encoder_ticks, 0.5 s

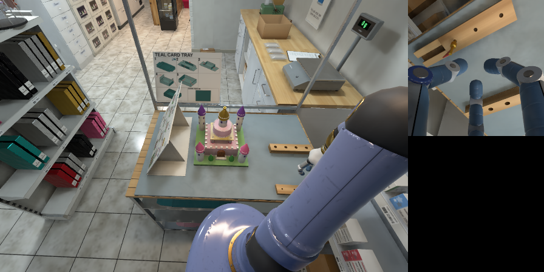R joints 36 19 -8 118 4 44 -77, 348 -266 142, 0 1 -100, 86 51 1, 25, tips 0 -21 147, 17 10 146, -18 10 146. Torso joints 587. Base. Camera 17 153 757, 64 2 -77, 3 -100 0
2463,2266,1963,3386,2096,2546,1172,25,0,-21,147,17,10,146,-18,10,146,587,0,0,2048

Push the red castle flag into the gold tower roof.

2529,2343,1960,3390,2114,2464,1090,25,0,-21,147,18,10,146,-18,10,146,587,0,0,2048
